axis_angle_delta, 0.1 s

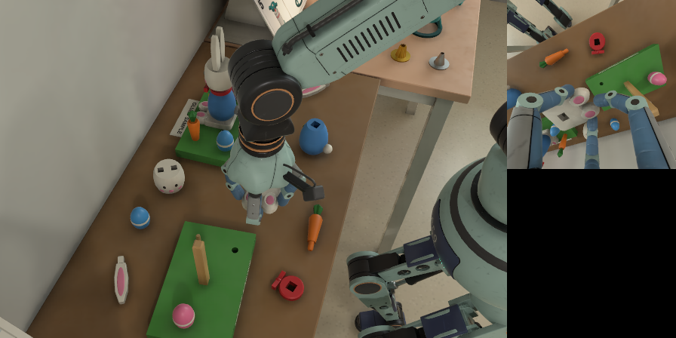R 407 70 152, 2 0 -100, 96 29 2, 42, tips 0 -37 147, 11 6 139, -32 20 147. Base. Camera 434 507 807, -3 -61 -79, -100 5 0

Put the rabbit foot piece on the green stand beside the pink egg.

position: 0.7 1.4 0.8; rotation: -0.03 0.00 1.00 16.0; gripper: 2.7; thumb: 0.1 2.0 -0.6; index: 0.0 0.0 0.0; middle: 1.6 -2.5 -0.9
base: 0.0 0.0 0.0
